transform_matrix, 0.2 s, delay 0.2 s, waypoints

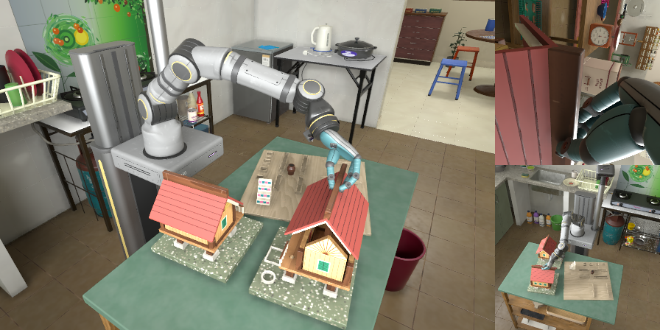R 686 -99 264, 13 -73 -67, 99 17 0, 7, tips 12 29 105, 18 48 107, 4 49 107. Base. Camera 813 -649 641, -46 72 -52, 84 54 -1
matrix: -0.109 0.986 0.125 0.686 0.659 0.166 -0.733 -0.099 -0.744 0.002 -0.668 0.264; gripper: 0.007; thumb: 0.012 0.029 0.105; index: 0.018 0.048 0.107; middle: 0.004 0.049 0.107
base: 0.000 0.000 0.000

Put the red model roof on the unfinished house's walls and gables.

matrix: -0.108 0.987 0.115 0.695 0.662 0.158 -0.733 -0.115 -0.742 -0.003 -0.670 0.252; gripper: 0.000; thumb: 0.012 0.043 0.101; index: 0.017 0.041 0.104; middle: 0.003 0.042 0.104
